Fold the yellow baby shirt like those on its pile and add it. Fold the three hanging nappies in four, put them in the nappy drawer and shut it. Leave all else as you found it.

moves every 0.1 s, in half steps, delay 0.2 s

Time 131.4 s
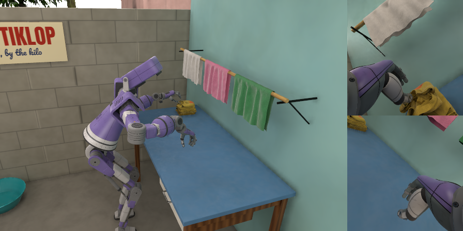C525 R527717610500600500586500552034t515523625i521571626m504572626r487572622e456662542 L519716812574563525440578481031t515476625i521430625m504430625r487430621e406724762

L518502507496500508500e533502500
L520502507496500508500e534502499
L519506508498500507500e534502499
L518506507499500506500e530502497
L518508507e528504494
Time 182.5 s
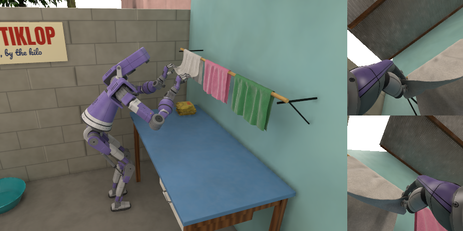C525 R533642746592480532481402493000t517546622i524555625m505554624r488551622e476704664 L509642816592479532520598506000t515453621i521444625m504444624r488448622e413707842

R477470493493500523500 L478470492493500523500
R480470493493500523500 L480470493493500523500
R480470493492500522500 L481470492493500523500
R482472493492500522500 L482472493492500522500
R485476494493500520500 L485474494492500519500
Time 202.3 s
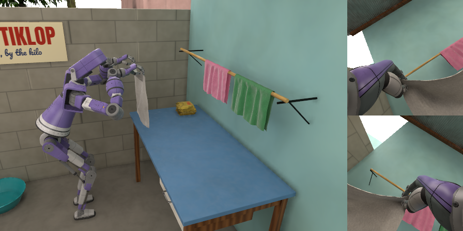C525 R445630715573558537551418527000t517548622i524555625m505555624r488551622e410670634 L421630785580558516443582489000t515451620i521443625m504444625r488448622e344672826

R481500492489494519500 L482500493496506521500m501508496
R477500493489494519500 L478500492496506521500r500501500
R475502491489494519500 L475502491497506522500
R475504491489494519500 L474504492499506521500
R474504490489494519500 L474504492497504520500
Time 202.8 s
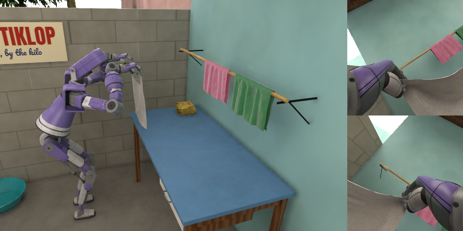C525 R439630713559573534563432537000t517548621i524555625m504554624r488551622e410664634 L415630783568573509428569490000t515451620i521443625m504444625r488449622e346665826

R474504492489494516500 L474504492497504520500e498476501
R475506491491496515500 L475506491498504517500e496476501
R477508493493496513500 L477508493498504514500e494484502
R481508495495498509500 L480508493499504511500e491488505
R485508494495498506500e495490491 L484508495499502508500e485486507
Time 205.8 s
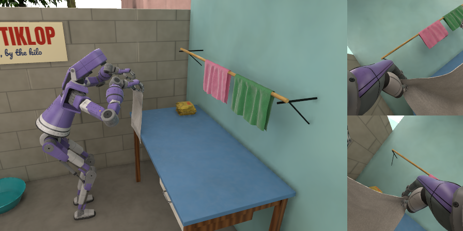C525 R444664715552580531568440541000t517548621i524555625m504554624r488551622e403680625 L419664785560580508421560490000t515451620i521443625m504444625r488449622e333683829

R545524516505504491500 L545524516501496489500
R542524515505506491500 L542524515501496489500
R541522517505506491500 L541524514503494490500
R539522515505504491500 L540522512501494492500e509520488
R537522512504504492500 L537520512501496492500e507516490
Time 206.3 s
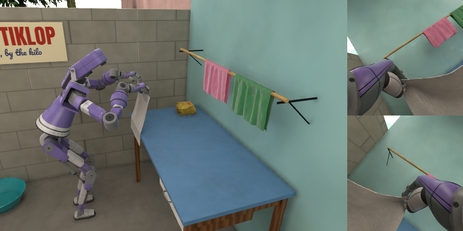C525 R456671719560574532565433535000t517548622i524555625m504554624r488551622e403688629 L432671789567574512427568488000t515451620i521443625m504444625r488449622e335691826

R535522513504506492500 L535522513503496490500e507522487
R537522515504506492500 L535522513503494490500e511524484
R537522515505506491500 L537522512501494489500e512524483
R535522513505506491500 L537522512503494490500
R535520513504506492500e500518523 L537520512503492490500
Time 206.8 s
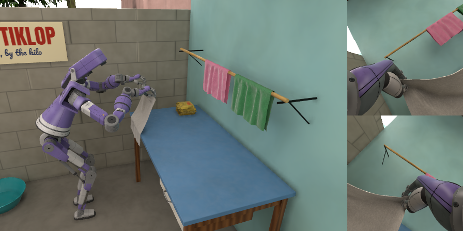C525 R467676723566568531561427530000t517548622i524555625m504554624r488551622e403694634 L443676793572568516434573485000t515451620i521443625m504444625r488449622e338696822

R538520513503508490500e501518524 L538518513503492490500
R538520513504508489500e500522526 L537522512503494490500
R535520513504506489500 L537520512503494490500
R535518513504506492500 L537518512503494490500
R535520513504506492500 L535518513503494490500
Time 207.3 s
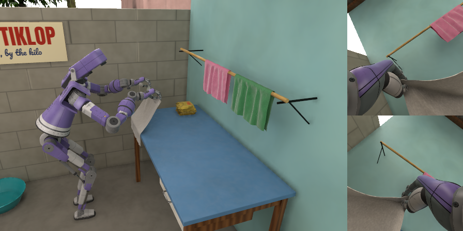C525 R477682726574561529556421523000t517548622i524555625m504554624r488551622e403700640 L453682796576561522441579483000t515451620i521443625m504444625r488449622e342702817

R535516513504504492500 L534518512503494490500
R533514513502502493500 L534516512502496493500
R534514512504502495500 L534514512502498493500
R534514512504502495500 L533512513
R534514512 L534514512502500496500
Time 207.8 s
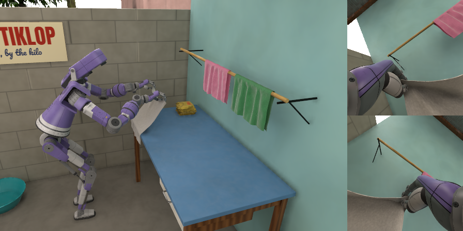C525 R487686730579554528551416519000t517548622i524555625m504554624r488551622e403705648 L463686800579555527448584482000t515451620i521443625m504444625r488449622e347707810

R535514513502500496500e505498526 L535512513501500494500e521498484
R537514515502500496500 L538514513501500494500
R535512513501500494500 L537512515502500496500
R535512513502500496500 L535512513502500496500
R535512513502500496500 L534510512
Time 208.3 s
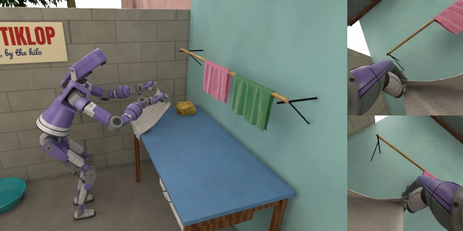C525 R497690733581551528548414516000t517548622i524555625m504554624r488551622e404706655 L473690803582550528452586483000t515451620i521443625m504444625r488449622e352707805

R533510510 L531510511500500497500
R527508509500500497500 L527508512500500497500
R522506508 L522508508500500497500
R515506506500500497500 L516506505
R510502503 L510504503
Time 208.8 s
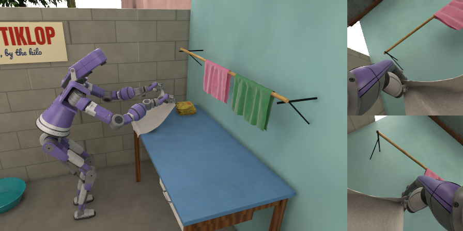C525 R506693736583548529545412516000t517547622i524555625m504554624r488551622e405706664 L482693806583548528454588484000t515451620i521443625m504444625r488449622e358707799

L506500501502500499500
R501500502
hold
hold
hold
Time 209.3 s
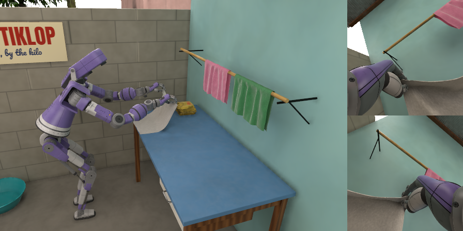C525 R509693737583547529544412516000t517547622i524555625m504554624r488551622e405706667 L485693807583547529456588485000t515451620i521443625m504444625r488449622e360707796

hold
hold
hold
hold
hold
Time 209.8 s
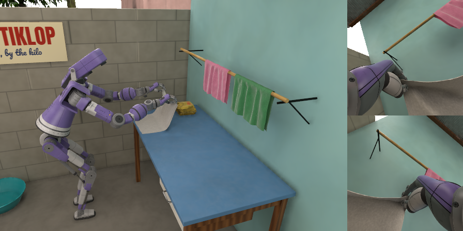C525 R509693737583547529544412516000t517547622i524555625m504554624r488551622e405706667 L484693807583547529456588485000t515451620i521443625m504444625r488449622e360707796

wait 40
R502498499
R503496498502500499500 L501496504
R506494495 L503494508500500497500
R509492495500500497500 L505492509
R512488493502500496500 L505492509500500497500
R514488495502500496500 L506488511501498494500
R512490496502500496500 L506490511
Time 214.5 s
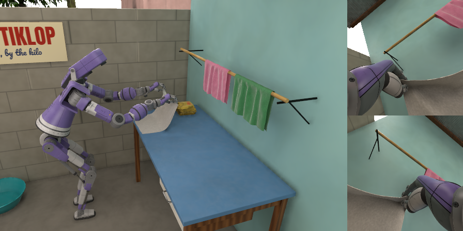C525 R510692736584546529543411515000t517548622i524555625m504554624r488551622e406705668 L485692809584546529457589485000t515451620i521443625m504444625r488449622e361706796

R509490495502500496500 L505492509502500496500
R506492495e504494499 L503492510
R505494496500502497500e503494498 L501496507
R502502496e500500497 L498500504
R496510498498500501500e498504494 L494508502498500501500
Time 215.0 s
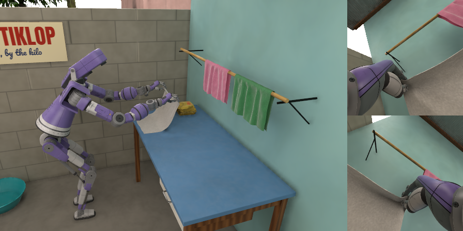C525 R513689735585543530540410514000t517548622i524555625m504554624r488551622e406704669 L487690811585543530460590486000t515451621i521443625m504444625r488449622e362705795

R492516496498500504500 L490516500498500504500
R488520494499500506500 L488520497499500506500e485504517
R484526492498500507500 L484526495498500507500e481506517
R481528492496500508500 L481528495496500508500e479510516
R478530492496500508500 L478530492496500508500e480510513
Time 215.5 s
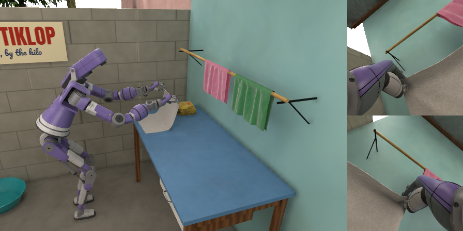C525 R511692734585545529542410514000t517548622i524555625m504554624r488551622e406705667 L485692811584545529458589485000t515451621i521443625m504444625r488449622e360706797

R478532492497500510500 L478532492498500507500e478512514
R478526492498500507500 L478526492498500507500e480510513
R477526493498500507500 L477524493498500507500
R477518490499500506500 L475520491498500507500
R475516491499500506500 L475518491
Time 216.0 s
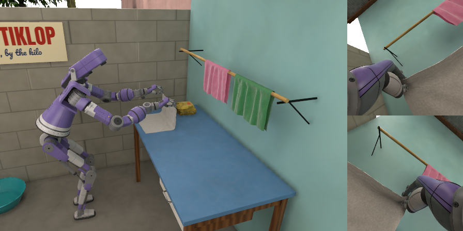C525 R505701732581552528549414517000t517548622i524555625m504554624r488551622e403708659 L478701809581552528451586483000t515451620i521443625m504444625r488449622e353710801

R473514491498500504500 L474514490498500504500
R471512489498500504500 L470512490498500504500
R469512489498500504500 L467512490498500504500
R466512488498500504500 L466512488498500504500
R463512488 L466512488498500504500
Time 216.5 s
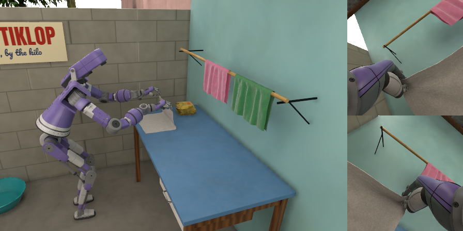C525 R497705730579556527553417518000t517548622i524556625m504554624r488551622e400711653 L471705806578556527448583481000t515451620i521443625m504444625r488449622e347713804

R465510487500500503500 L465510487500500503500e472504516
R465510487498500504500 L465510487500500503500e471502518
R466512486498500504500 L466510488498500504500e471506512
R465512487498500504500e488500471 L465514487498500504500
R467512487498500504500 L466512488500500503500
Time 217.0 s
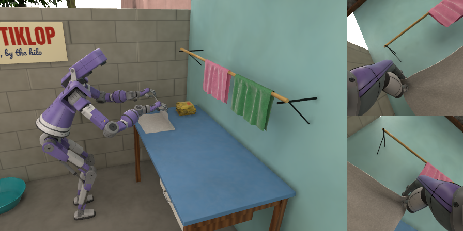C525 R487708726577559526555419519000t517548621i524556625m504554624r488551622e396714645 L461708803577558527445581480000t515451620i521443625m504444625r488449622e339715808

R469514489 L469514489499500506500
R471516489500500503500 L471516489
R473516491499500506500 L473516491498500504500
R473520491 L473520491498500504500
R471522489498500504500 L473522491498500504500
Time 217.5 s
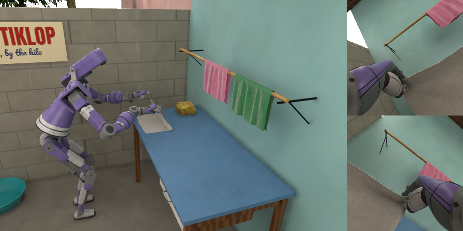C525 R479712723575561526558421520000t517548621i524556625m504554624r488551622e392715640 L452712800574562526442579479000t515451620i521443625m504444625r488449622e332717809

R471526489498500504500 L470526490498500504500
R471528489498500504500 L469528489498500504500
R471530489498500504500e485504481 L471530489498500504500e475506504
R470532488499500506500 L471532489499500506500
R471532489499500506500 L470532490499500506500
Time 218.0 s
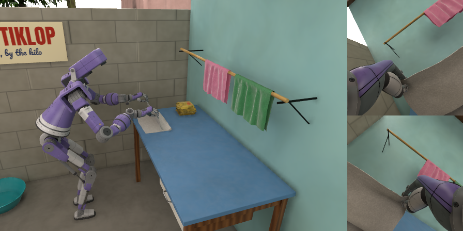C525 R472718721573564525561423521000t517548621i524556625m504554624r488551622e388717636 L445718797572564525439577478000t515451620i521443625m504444625r488449622e326719809

R473530491498500504500 L473530491498500504500
R473530491498500504500 L474532492498500504500
R474532490498500504500 L475532491498500504500
R477530490498500504500 L475530491498500504500
R480526493498500504500 L480526493
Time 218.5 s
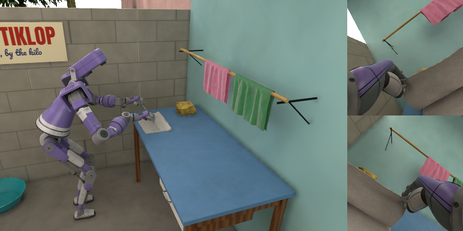C525 R463728718569568524564426522000t517548621i524556625m504554624r488551622e381719631 L436728794569568524436573477000t515451620i521443625m504444625r488449622e318722809

R481524495 L481524495500500503500
R485520494500500503500 L484518495500500503500
R488518494 L486518495500500503500
R492510496498500501500e501496494 L492512496500500503500
R494508499 L496508498
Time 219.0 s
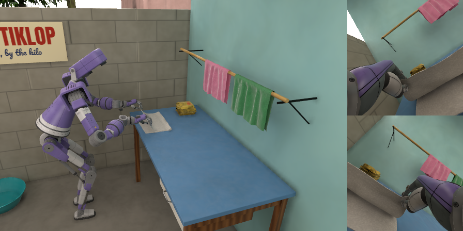C525 R458734716567570524566429523000t517548621i524556625m504554624r488551622e377721629 L431734792568570524434572477000t515451620i521443625m504444625r488449622e314724808

L497504500
hold
hold
hold
hold
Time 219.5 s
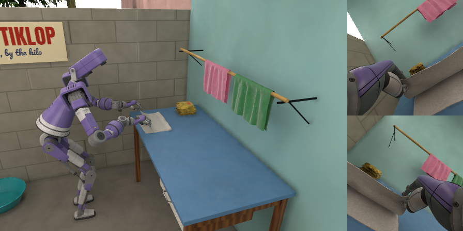C525 R457736716567570523566429523000t517548621i524556625m504554624r488551622e378721629 L430736792567571523433571476000t515451620i521443625m504444625r488449622e313724808

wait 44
R499502498 L500502500e501496504
R498506497 L497506500
R495512496 L494510499
R493516498502500499500 L493516498500500497500
R492518499 L493518498
R490522497500500497500 L490522497500500497500
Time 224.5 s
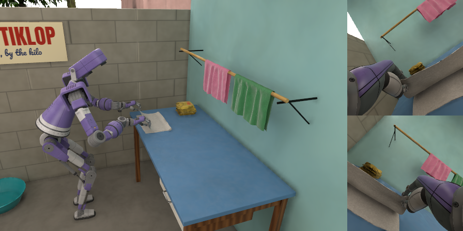C525 R456738715567570524566429523000t517548621i524556625m504554624r488551622e376721628 L429738792567570524434571477000t515451620i521443625m504444625r488449622e312724808

R489524496500500497500 L489522496502502496500
R491522495500500497500 L489522496
R492520496500500497500 L492520496500500497500
R493516498 L493518498
R495512496502502499500 L496512498500500497500
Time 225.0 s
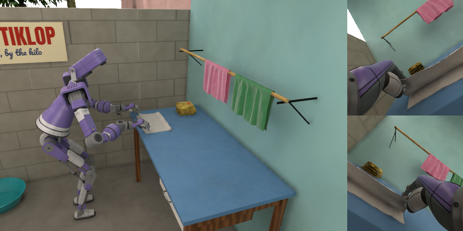C525 R453743714569568524565427523000t517548621i524556625m504554624r488551622e373723628 L427743791569568524436573478000t515451620i521443625m504444625r488449622e309726805

R496508498 L497508500
hold
R500502500
hold
hold
hold
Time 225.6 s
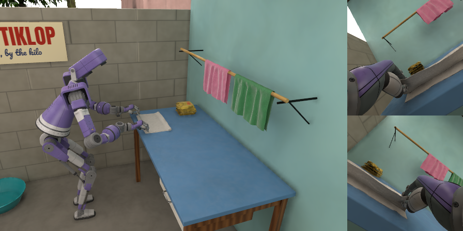C525 R452746714570568524564426522000t517548621i524556625m504554624r488551622e370725629 L426745791570567524437574478000t515451620i521443625m504444625r488449622e307728803

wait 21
Rt502522488
R502498499t501513493i496489495m500497498r500503500 L500498500t502489495i499513495m500504498r500496500
Rt499495500i497500498m500505500r500508500 Lt501506501i500501498m500497499r500492500
R500498500500498497500t498483503i498508500m500510501r500513500 Lt500518504i500493500m500492501r500488500
R500496500t499480503i499508500m500510501r500511500 L501498502t500521504i500493500m500492501r500490500
Rt499484503i499507501m500506501 L500496500t500516503i500493501
R501496502t500494501 L500494500t500506501i500498500r500497500
R501496502t500499500i500500501 Lt500501500
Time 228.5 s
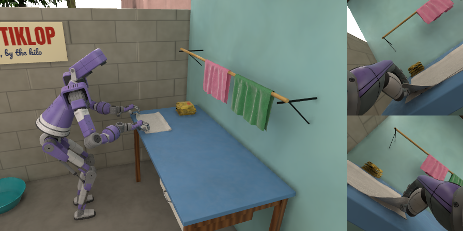C525 R452745714570567524563425522018t515531624i521564625m504564625r487564622e370725628 L426745791570567524437574478018t515469624i521436625m504436625r488436622e307727804

Rt500502500i500499500 L500496500t500499500
R500498500t500501500
R492496496 L492498496t500499500
R482496493i500501500r500501500 L482498493e488494507
R470498490 L470498490502500499500e479494509
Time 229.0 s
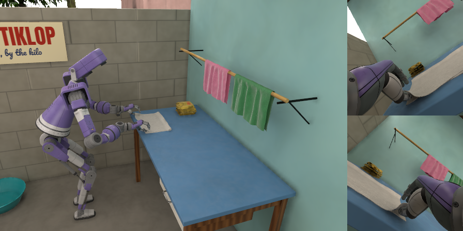C525 R453744714570567525563425522021t515529625i521564625m504565625r487565622e370725628 L426744791570567524437574478021t515472625i521435625m504435626r488435622e307727804

R462498487e484492477 L462498487t500501500i500499500
R456498486 L457498483
R458498485t500499500 L459496483m500499500r500499500
R466500488 L466498488
R478496492t500498500i500502500m500502500r500502500 L477496493t500501500i500498500m500498500r500498500
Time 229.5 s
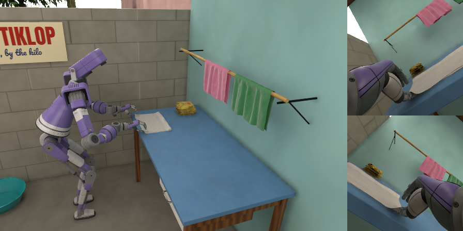C525 R444743711570567525563425522021t515529625i521565625m504565625r487566622e367723624 L418743788571567524437575478022t515472625i521435625m504435626r488435622e301726805

R489488496 L489490496
R496478498500498500500t500498500i500502500m500502500r500502500 L497478500500502500500t500502500i500498500m500498500r500498500
R500464500500496497500i500502500m500502500 L500464500500504500500
R500450500500494497500t500498500m500502500r500502500e521478484 L500450500502506499500t500502500i500498500m500498500r500498500
R500442500502494499500t500498500i500502500m500502500r500502500e525472480 L500442500500506497500t500502500r500498500
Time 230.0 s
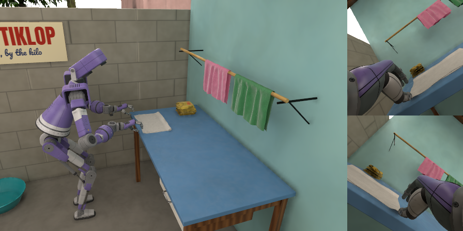C525 R439740709570566525563425523026t515526625i521567625m504567625r487568622e364721619 L412740786571567524437575479026t515474625i521432625m504432626r487432622e296724807

R502440499502494499500r500502500 L501440502500506497500i500498500m500498500r500498500
R500442500500492497500t500498500i500502500m500502500r500502500 L501442502500506497500t500503500i500498500m500498500r500498500e509470531
R500448500500494497500i500502500 L498446501500506497500
R500460500500496497500t500497500i500503500m500503500r500502500 L498460501502504499500t500503500i500498500m500498500r500498500
R500474500502496499500m500502500 L500476500502504499500
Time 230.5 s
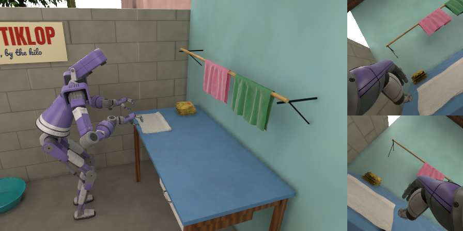C525 R439724709570565530559424526032t515524625i521570625m504570625r487571622e370714615 L412724786573565520437576483032t515477625i521429625m504429626r487429622e298717815

R502486499i500501500 L500488500
L500494500
hold
hold
R501496502500502497500t501498500i500502500m500502500r500502500 L503496500500498497500t501502500i500498500m500498500r500498500
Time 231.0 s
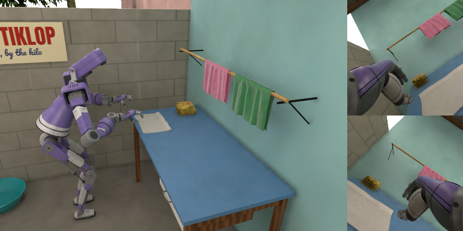C525 R439719709570564532558423526036t514521625i521573626m504573625r487573622e371712614 L412719786574564519438577485036t514479625i521428625m504428626r487427622e299715816

R504490505502502496500t501496500i500504500m500504500r500504500 L506490501501498494500t501504500i500496500m500496500r500496500
R508482507504502492500i500503500m500503500 L510482500503496490500
R510474507505504486500t500498500 L514474499503496488500t500502500
R513468510507506482500 L517468499505496484500
R515462513508506481500e508518524 L518462501505494481500
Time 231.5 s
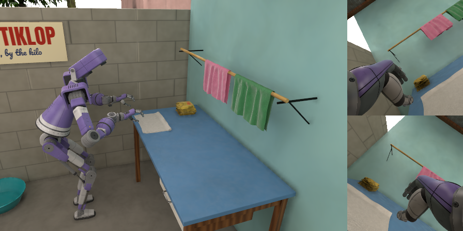C525 R440717710572561532556421525043t515518625i521576626m504576626r487576622e371714615 L414717786577561521441579485042t515482625i521424625m504424626r487424622e300717815

R515458513510506480500 L520458500507494480500
R517454512508506478500 L522456498507494477500e525518483
R518454514510504477500 L523454500509494475500e527518482
R518456514509504475500 L521456501507496477500e524518482
R515456513509504475500 L520456503507498477500e522514483
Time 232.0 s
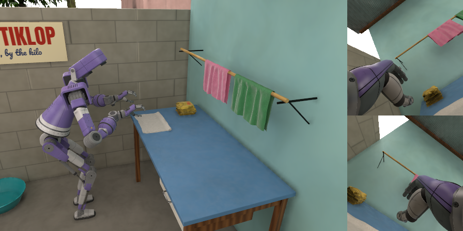C525 R444706713584545531542411516043t515518625i521576626m504576626r487577622e373719622 L419706786585545528457589486043t515483625i521424625m504424626r487423622e305722810

R513458510508502478500 L517460502507498477500e521512484
R513462507508500478500 L516460501507498477500e520510487
R513462507507500477500 L516460501509500475500
R513458507510500474500 L514458502509500473500
R513454507512500473500 L515456503509500473500
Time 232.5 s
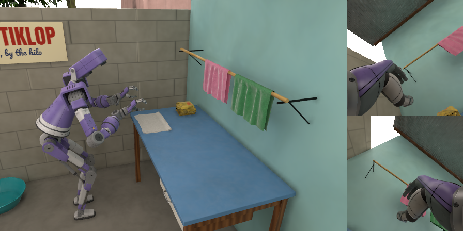C525 R449692716592521532520402507043t515518625i521576626m504576626r487577622e375723630 L425692787592521533480598493043t515483625i521424625m504424626r487423622e312726805

R513454507511500471500 L515454503509500473500
R513456507509500473500 L515456503509500473500
R513458507509500473500 L514458502511500471500
R512460506509500473500 L512462503510500474500
R509466505507500477500 L511466501508502478500
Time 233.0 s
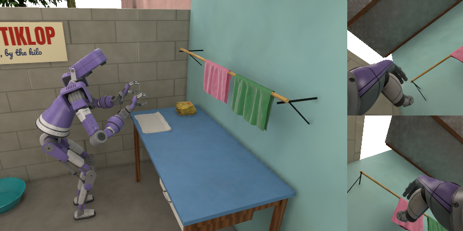C525 R453679718594494532494400498043t515518625i521576626m504576626r487577622e380724636 L429679787594494533506600501043t515483625i521424625m504424626r487423622e320727803

R506472505507500482500 L508470501507502482500
R505480504505500486500 L506478501505500486500
R504488502503500490500 L504486502503500490500
R503494500
hold
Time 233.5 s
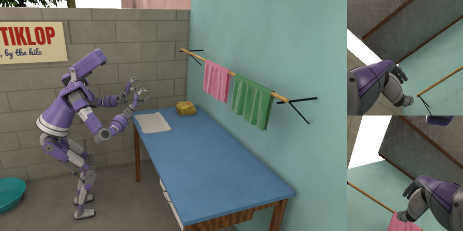C525 R455671719592476531477403492043t515518625i521576626m504576626r487577622e384722640 L431671788592476532522597507043t515483625i521424625m504424626r487423622e326725804

hold
hold
Le504488512
Le508474529
Le511462537
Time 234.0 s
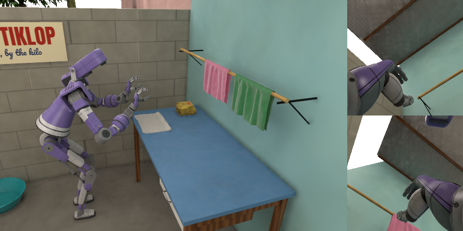C525 R455670720591474531475403492043t515518625i521576626m504576626r487577622e385722640 L431670788591475532524597508043t515483625i521424625m504424626r487423622e326724804

Le511460537
Le514458535
Le511470524
hold
hold
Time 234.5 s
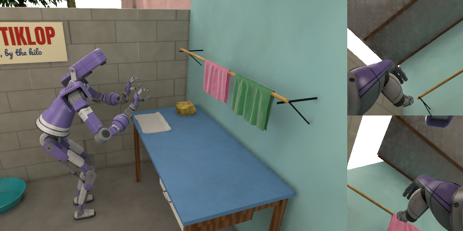C525 R455670719591474531476403492043t515518625i521576626m504576626r487577622e385722640 L431670788591474532524597508043t515483625i521424625m504424626r487423622e329715813

hold
Re513484490
Re525470483
R500500500e530464480
Re529462482
R500500500e523470487
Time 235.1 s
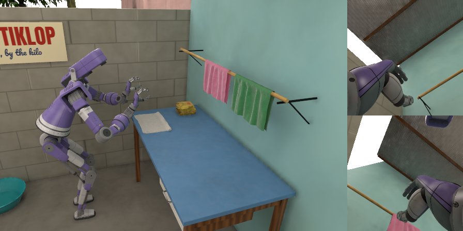C525 R455670720591474531475403492043t515518625i521576626m504576626r487577622e387719638 L431670788591474532524597508043t515483625i521424625m504424626r487423622e330713814

Re511484494
hold
hold
hold
hold
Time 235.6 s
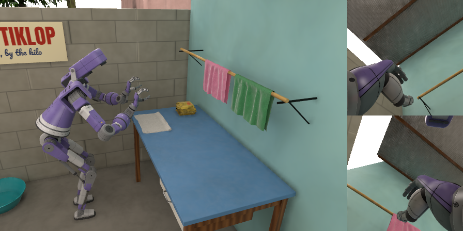C525 R455670719591474531475403492043t515518625i521576626m504576626r487577622e392713636 L431670788591474532524597508043t515483625i521424625m504424626r487423622e330713814

B501499500
B502497500
B504495500
B507491500
B509488500
B511485500
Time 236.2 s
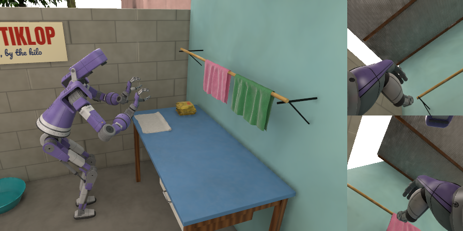C525 R457670718591474531475403492043t515518625i521576626m504576626r487577622e394713634 L433670787591474532524597508043t515483625i521424625m504424626r487423622e332713813

B513482500
B516479500
B518476500
B520474500
B521472500
